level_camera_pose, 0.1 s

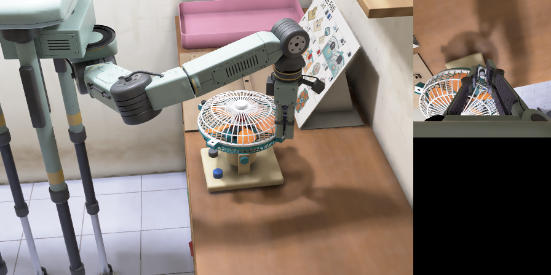R 163 896 1250, 0 100 0, -19 0 -98, 17. Base. Camera 1084, -2 59 81, 100 3 0
R541724562500600500481500402017 B500500500

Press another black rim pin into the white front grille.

R540720563
